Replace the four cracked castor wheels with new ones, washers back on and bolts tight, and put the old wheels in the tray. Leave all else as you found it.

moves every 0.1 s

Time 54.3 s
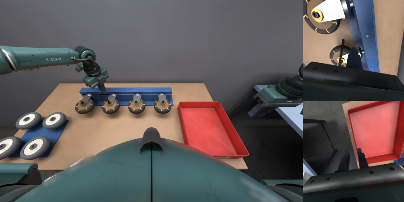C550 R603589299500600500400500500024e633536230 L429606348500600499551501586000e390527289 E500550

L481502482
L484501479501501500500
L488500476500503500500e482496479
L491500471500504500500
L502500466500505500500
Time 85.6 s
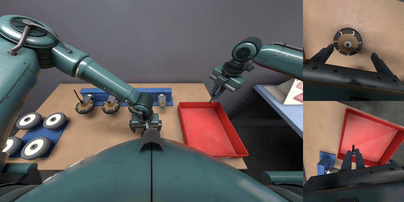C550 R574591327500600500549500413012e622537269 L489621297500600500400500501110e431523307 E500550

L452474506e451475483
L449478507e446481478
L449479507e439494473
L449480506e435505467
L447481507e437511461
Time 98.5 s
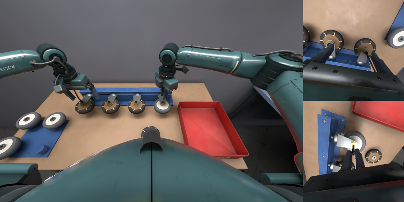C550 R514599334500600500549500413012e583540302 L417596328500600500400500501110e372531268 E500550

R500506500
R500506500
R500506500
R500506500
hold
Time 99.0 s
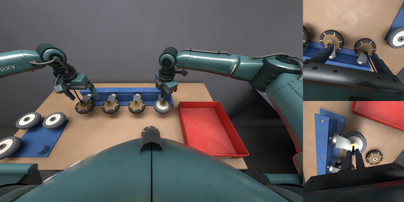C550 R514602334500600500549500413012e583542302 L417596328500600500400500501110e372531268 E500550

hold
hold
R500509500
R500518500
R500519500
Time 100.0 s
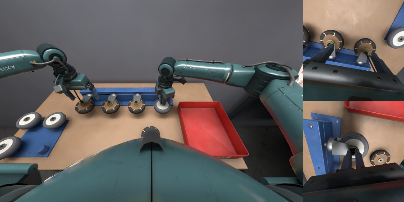C550 R514611334500600500528500404012e582547302 L417596328500600500400500501110e372531268 E500550

R500501501500554500500
R500501500500552500500
R500498500500533500500
R500496500500512500500
R500495500
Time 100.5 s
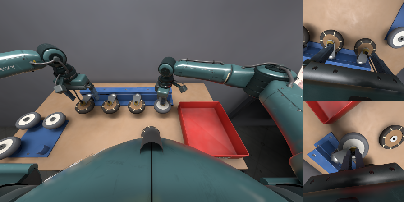C550 R514611334500600500469500405012e582548301 L417596328500600500400500501110e372531268 E500550

hold
hold
R500495500500500500512
hold
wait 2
R500497500
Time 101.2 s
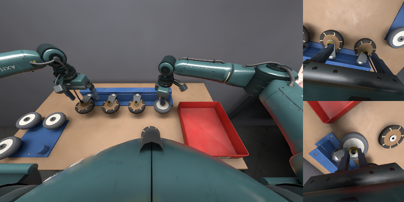C550 R514609334500600500469500405024e582547302 L417596328500600500400500501110e372531268 E500550

R500490499
R497485492500500500540
R491485479500501500540
R486490467500501500540
R483497461500501500540e495498502
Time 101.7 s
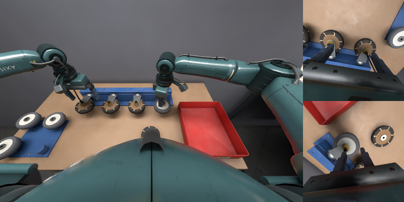C550 R511603326500600500468500405045e582545302 L417596328500600500400500501110e372531268 E500550

R482504459500501500540e491500503
R481509458500501500540
R482515460500501500540
R484523463500501500538
R487530470499501500500
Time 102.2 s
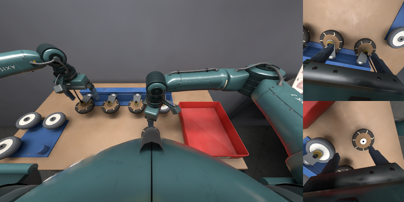C550 R501609304500600501466501406090e576549304 L417596328500600500400500501110e372531268 E500550

R489537475499501500500
R492531483
R497515493
hold
hold
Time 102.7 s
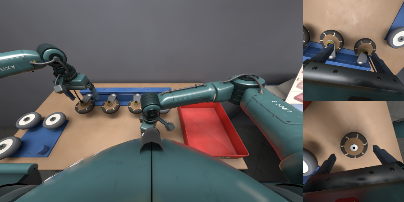C550 R497621296500600500465500406110e572556303 L417596328500600500400500501110e372531268 E500550

hold
R498515500
R497531499
R498536499
R499531500
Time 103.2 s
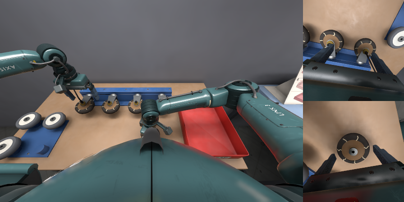C550 R496631296500600500465500406110e570562302 L417596328500600500400500501110e372531268 E500550

R500519500
R500508500
hold
hold
R500500500500500500476
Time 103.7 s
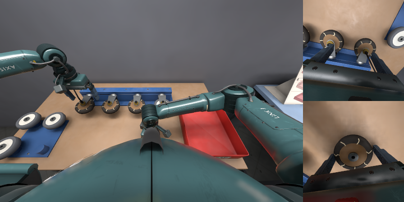C550 R496637296500600500465500406110e570565301 L417596328500600500400500501110e372531268 E500550

Re499495502
hold
hold
hold
hold
R511482503500499500500
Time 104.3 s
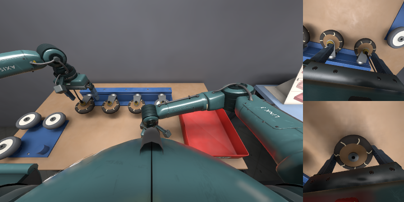C550 R496637296500600500465500406099e570564301 L417596328500600500400500501110e372531268 E500550

R524465506500498500500
R535463510500497500500
R543471512500497500500
R546477513500498500500
R547480514500497500500
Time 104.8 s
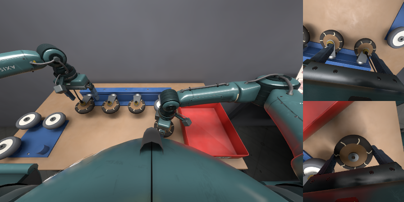C550 R516621301499600500469500405099e590552297 L417596328500600500400500501110e372531268 E500550

R549483514500497499500
R550486514500497499500
R550490515500497500500e537485471
R550493515500498500500e534488469
R551495515500498500500e530491468
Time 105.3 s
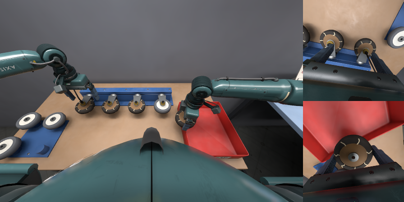C550 R543614309499600500475500403099e612544282 L417596328500600500400500501110e372531268 E500550

R551495515500497500500e527490468
R550495514500497499500
R551495515500497499500
R551495515500497500500
R549497515500497500500
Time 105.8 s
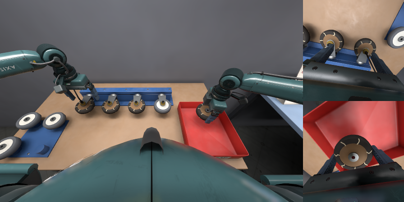C550 R572612317500600500480500402099e624541265 L417596328500600500400500501110e372531268 E500550

R541511512
R531526509
R517535505
R505537502
R500538501
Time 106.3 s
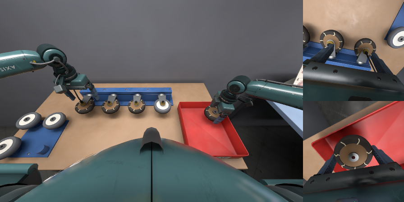C550 R586625321500600500482500402099e625545262 L417596328500600500400500501110e372531268 E500550

R499536500e494509510
R499523500
R499509500500500500510
hold
R500500500
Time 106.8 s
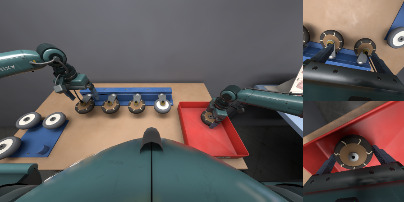C550 R585636321500600500482500402109e623547265 L417595328500600500400500501110e372531268 E500550

hold
hold
hold
R500484500
R500468500
R500461499
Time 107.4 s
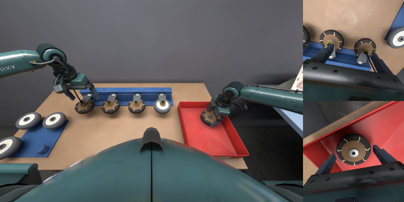C550 R585629321500600500482500402109e624545263 L417596328500600500400500501110e372531268 E500550

R498462499500500500460
R489462501500500500460
R476464503500500500460
R462475504500500500460e490491521
R453485505500500500460e483496530
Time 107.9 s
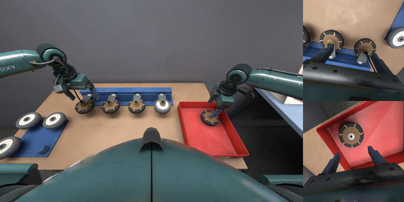C550 R576610322500600500482500402077e624540266 L417596328500600500400500501110e372531268 E500550

R449490505499500500460e479499534
R449493505499500500462e475500535
R449493506e473499534
R448493506e469499534
R448494506e467500532
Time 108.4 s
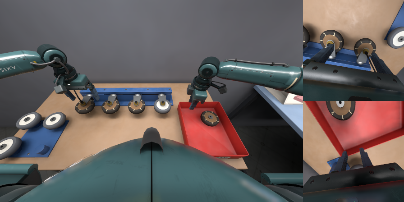C550 R547606326500600499482499402032e610540285 L417596328500600500400500501110e372531268 E500550

R448495506e464501530
R448497505e462499528
R448498505e459500526
R448498506
R448498506
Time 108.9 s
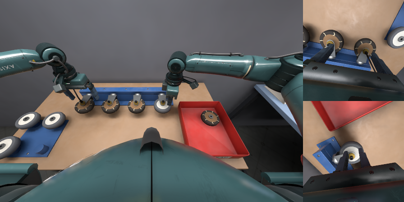C550 R519603329500600499482499402030e588539300 L417595328500600500400500501110e372531268 E500550

R448498506
R447498506
R448498506
R449499506e451499506
R449499506e448498503
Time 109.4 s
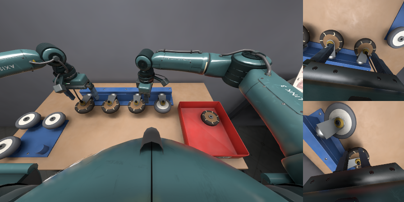C550 R490603333500600499482499402030e561541307 L417596328500600500400500501110e372531268 E500550

R451499505e451500499
R470499503e470502498
R490499501e491500499
Re501500500
hold
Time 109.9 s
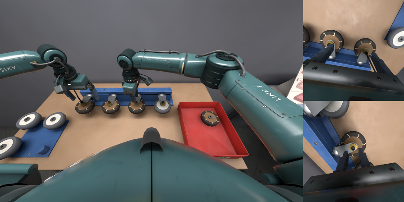C550 R477603334500600500482500402030e547541307 L417596328500600500400500501110e372531268 E500550

R500501501
R500509501
R500516500
R501518500
R500514501
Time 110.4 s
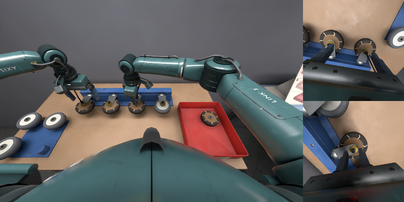C550 R477609334500600500482500402030e547545307 L417596328500600500400500501110e372531268 E500550

R500509500
R500504500
R500502500
hold
R500500500
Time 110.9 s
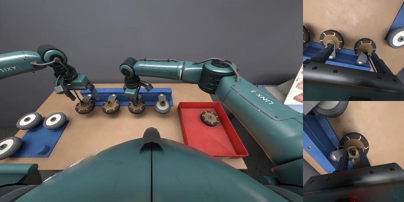C550 R477611334500600500482500402030e546546306 L417596328500600500400500501110e372531268 E500550

R500499500500500500470
hold
R500500500
hold
hold
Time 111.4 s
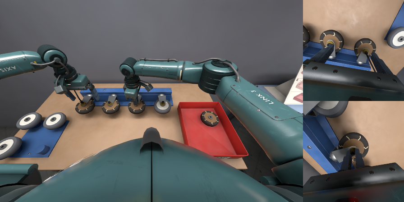C550 R477611334500600500482500402012e546546307 L417596328500600500400500501110e372531268 E500550

hold
R500500501501496500500
R500500501501477500500
R500500501500456500500e501497500
R500500501500447500500
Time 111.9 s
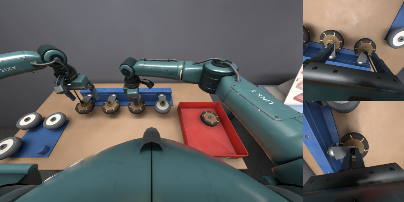C550 R477611334500600500515500401012e547546307 L417596328500600500400500501110e372531268 E500550

R500500501500445500500
R500500501500445500500e500498500
R500500501500444500500
R500500501501444500500
R500500501501445500500e501498500
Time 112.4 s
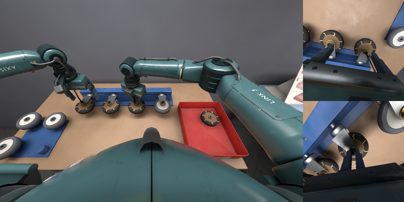C550 R477611334500600500593500464012e547545307 L417596328500600500400500501110e372531268 E500550

R500500501500445500500
R500500500500448500500
R500498500500468500500
R500496500500488500500
hold
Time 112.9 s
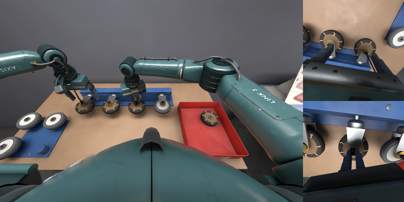C550 R477610334500600500595500533012e547545307 L417596328500600500400500501110e372531268 E500550

R500499500
hold
hold
R500495500e499493501
R500490500
R500483500
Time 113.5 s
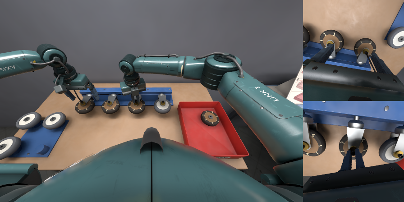C550 R477607334500600500595500533012e547542307 L417596328500600500400500501110e372531268 E500550

R500478500
R500475500
R503475499 L503501501
R514475498 L523503503
R528477497 L545506505
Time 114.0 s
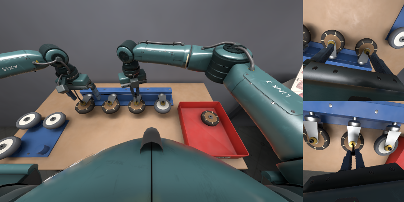C550 R479594334500600500595500532012e551536307 L421596328500600500400500501110e374531271 E500550

R540486497e540490500 L556508506e525495536
R546496496e546493497 L556508506
R548500495 L555508506
R548500494 L555508506
R548500494 L555508506
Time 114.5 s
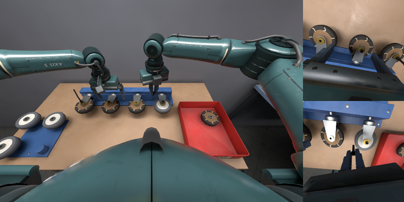C550 R503590331500600500595500532012e575533305 L451600331500600500400500501110e390530290 E500550

R548500495 L554508505
R548500495 L554508505
R548500495e541497480 L551507506
R548500495 L532505503500500500500
R544500495
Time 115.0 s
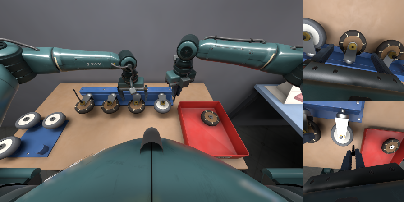C550 R530590328499600500595501532012e597532294 L477604333500600500400500501110e410532303 E500550

R527500497 L500500500
R508500499
hold
hold
L499516499e502503501
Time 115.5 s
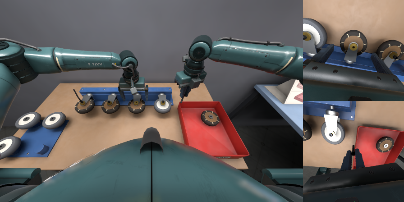C550 R537590327500600500595500532012e603533291 L477604334500600500400500501110e411532303 E500550

L499532499e503512502
L500537500
L500532500
L500520500
L500508500
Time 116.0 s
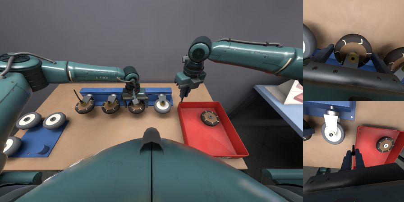C550 R537591327500600500595500532012e603533291 L477620333500600500400500501110e412540303 E500550

hold
hold
L500499500500500500476
hold
hold
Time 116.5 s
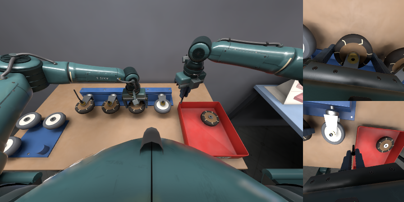C550 R537591327500600500595500532012e603533291 L477621333500600500400500501100e412540304 E500550

hold
hold
hold
L500500494
L500500487
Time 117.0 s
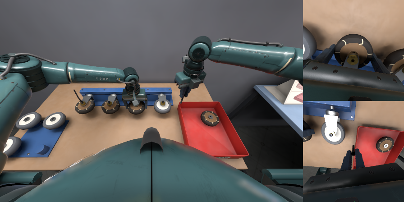C550 R537591327500600500595500532012e603533291 L477621331500600500400500501099e412540303 E500550

L500500478
L500500471
L500500468
L502501467
L509505462
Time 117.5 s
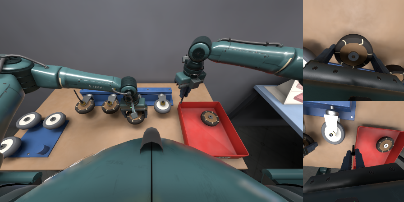C550 R537591327500600500595500532012e603533291 L477621315500600501400500501099e408540302 E500550

L518510457e514504506
L530515461e529510511
L538519470
L538524476
L531526481
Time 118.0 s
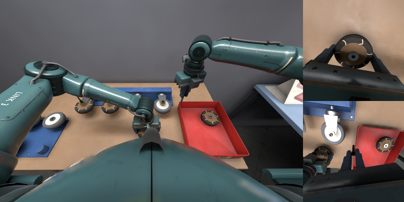C550 R537590327500600500595500532012e603533291 L494631297500600500400500501099e423547306 E500550

L518521490500500500500
L506515497500500500511
L500507500
hold
hold
L500500500
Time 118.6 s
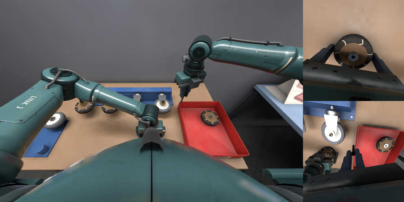C550 R537590327500600500595500532012e603533291 L497636296500600500400500501110e428552306 E500550

hold
hold
L500485500
L498470500
L488462502
L476461503
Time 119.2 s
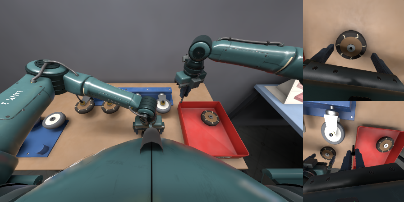C550 R537590327500600500595500532012e603533291 L493623296500600500400500501110e424546307 E500550

L463467505e459474490
L454475507e452476484
L450479507e449479477
L450480507
L450479508
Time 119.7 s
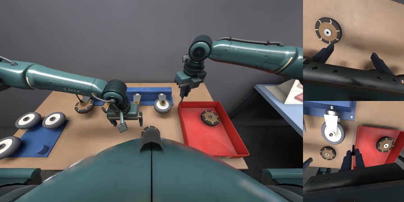C550 R537590327500600500595500532012e603533291 L468610300500600500400500501110e399534297 E500550

L450481507
L449485507
L447490508500500500500e461495456
L446496508e467498456
L445499507
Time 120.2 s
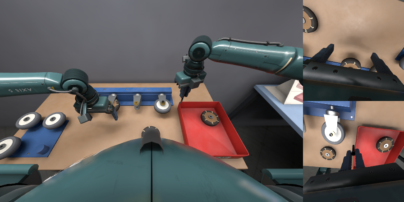C550 R537591327500600500595500532012e603533291 L440604305501600500400501501110e376531274 E500550

L446500500
L446500493
L446502488
L447504487
L447505486
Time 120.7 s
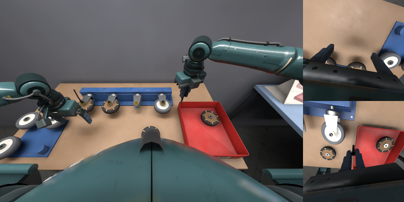C550 R537591327500600500595500532012e603533291 L410605300500600500400500501110e364536246 E500550

L447505486
L447505486
L447505486
L448505486e503508464
L448505486e504509470
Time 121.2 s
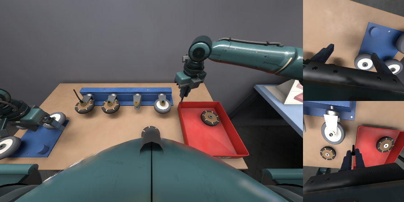C550 R537591327500600500595500532012e603533291 L381608293500600500400500501110e363541222 E500550

L447504487501500500500e505508475
L447505486
L448505486
L447505486
L447505487e501502496
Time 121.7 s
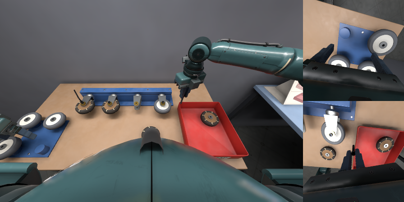C550 R537591327500600500595500532012e603533291 L352611285501600500400501501110e365543213 E500550

L447505486500500501500e500503500
L447504486e499501504
L450504487e498500508
L470502493e499499505
L490501498
